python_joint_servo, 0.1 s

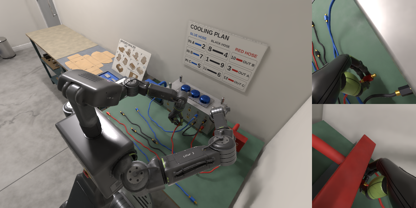R joints 100 32 -121 69 -100 89 -55, 582 -338 88, 0 7 -100, 2 -100 -7, 10, tips 14 37 124, 24 63 125, 7 60 125, -10 43 56, -22 42 50. L joints 87 0 -95 60 -89 90 -24, 528 -58 75, 1 -53 -85, 11 -84 53, 10, tips 14 -35 124, 25 -60 126, 6 -59 125, -10 -42 56, -22 -42 51. Torso joints 447. Base. Camera -85 -413 922, 52 49 -70, 70 -72 2
right.servo_j([1.751, 0.558, -2.109, 1.196, -1.745, 1.546, -0.953])
right.gripper.move(0.010)
right.move_thumb(0.014, 0.037, 0.124)
right.move_index(0.024, 0.063, 0.125)
right.move_middle(0.007, 0.060, 0.125)
right.move_ring(-0.010, 0.043, 0.056)
right.move_little(-0.022, 0.042, 0.050)
left.servo_j([1.525, 0.004, -1.666, 1.053, -1.559, 1.564, -0.425])
left.gripper.move(0.010)
left.move_thumb(0.014, -0.035, 0.124)
left.move_index(0.025, -0.060, 0.126)
left.move_middle(0.006, -0.059, 0.125)
left.move_ring(-0.010, -0.042, 0.056)
left.move_little(-0.022, -0.042, 0.051)
torso.move(0.447)
base.move(0.000, 0.000, 0.000)

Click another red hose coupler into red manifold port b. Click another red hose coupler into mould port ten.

right.servo_j([1.751, 0.555, -2.107, 1.190, -1.747, 1.542, -0.956])
right.gripper.move(0.000)
right.move_thumb(0.018, 0.064, 0.112)
right.move_index(0.022, 0.050, 0.120)
right.move_middle(0.006, 0.049, 0.119)
right.move_little(-0.021, 0.042, 0.050)
left.servo_j([1.522, -0.017, -1.664, 0.991, -1.553, 1.571, -0.467])
left.gripper.move(0.000)
left.move_thumb(0.019, -0.063, 0.112)
left.move_index(0.021, -0.044, 0.120)
left.move_middle(0.005, -0.046, 0.119)
left.move_ring(-0.011, -0.042, 0.057)
left.move_little(-0.021, -0.041, 0.051)
